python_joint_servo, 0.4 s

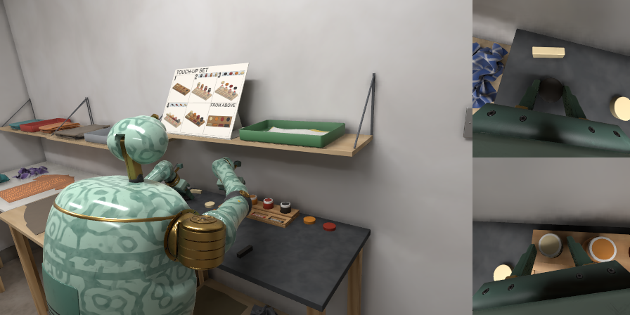R joints 91 -18 -62 42 61 -87 -116, 695 129 46, 53 16 -83, 28 -96 0, 60. L joints 48 44 -14 99 76 -104 -132, 633 391 16, 56 -1 -83, -1 -100 0, 45. Torso joints 204. Base. Camera -309 -704 613, 74 61 -28, 61 -79 -9
right.servo_j([1.581, -0.317, -1.083, 0.732, 1.070, -1.518, -2.023])
right.gripper.move(0.060)
left.servo_j([0.843, 0.775, -0.252, 1.723, 1.319, -1.807, -2.298])
left.gripper.move(0.045)
torso.move(0.204)
base.move(0.000, 0.000, 0.000)

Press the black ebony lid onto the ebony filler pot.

right.servo_j([1.548, -0.221, -1.052, 1.015, 1.138, -1.749, -1.845])
left.servo_j([0.908, 0.782, -0.284, 1.762, 1.381, -1.898, -2.206])
left.gripper.move(0.035)
